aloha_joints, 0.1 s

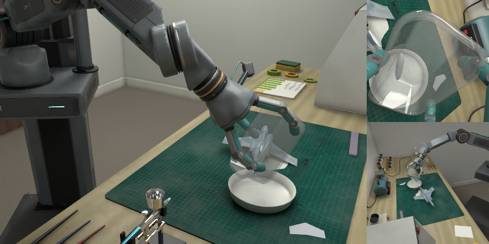R joints -41 66 48 35 50 -14, 576 621 131, 3 70 -71, 97 14 18, 99, tips 0 -66 145, 44 29 147, -44 30 146. Torso joints 489. Camera 1150 417 438, -91 7 -41, 7 100 0
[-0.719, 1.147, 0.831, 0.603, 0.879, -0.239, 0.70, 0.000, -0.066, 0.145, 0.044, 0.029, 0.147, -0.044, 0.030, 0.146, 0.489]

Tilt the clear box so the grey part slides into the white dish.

[-0.746, 1.155, 0.857, 0.744, 0.717, -0.172, 0.59, 0.000, -0.051, 0.147, 0.039, 0.016, 0.146, -0.038, 0.016, 0.146, 0.489]
